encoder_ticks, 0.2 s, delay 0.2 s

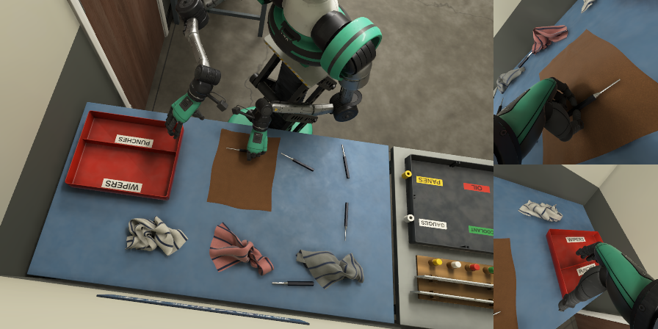R joints 70 19 -69 95 -145 89 -115, 536 12 1030, 0 0 -100, 100 0 0, 96, tips 15 -12 123, 21 106 124, 4 106 125, -13 107 122, -28 104 102. L joints -10 12 -28 121 -30 -91 69, 354 164 820, 0 0 -100, -74 -67 0, 2, tips 18 -34 107, 19 -57 108, 7 -45 64, -10 -42 58, -22 -41 53. Torso joints 330. Base. Camera 769 518 2083, -27 -24 -93, -78 62 7
2845,2268,1268,3127,399,3065,735,96,15,-12,123,21,106,124,4,106,125,-13,107,122,-28,104,102,1932,2189,1733,3422,1701,1015,2827,2,18,-34,107,19,-57,108,7,-45,64,-10,-42,58,-22,-41,53,330,0,0,2048

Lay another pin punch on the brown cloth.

2845,2268,1268,3127,399,3065,735,96,15,-12,123,21,106,124,4,106,125,-13,107,122,-28,104,102,1932,2190,1732,3421,1701,1016,2828,10,18,-29,107,18,-64,108,7,-44,69,-10,-42,60,-21,-39,55,330,0,0,2048
